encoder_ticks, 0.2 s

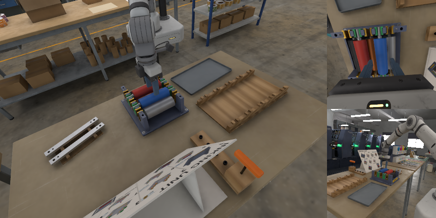R joints 16 45 78 0 57 -117, 674 -175 136, -1 0 -100, 98 19 -1, 50. Torso joints 568. Base. Camera 1176 -272 552, -66 17 -73, 35 93 -9
2228,2562,2941,2046,2693,721,50,568,0,0,2048

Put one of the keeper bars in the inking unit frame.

2228,2545,2926,2046,2726,721,50,568,0,0,2048
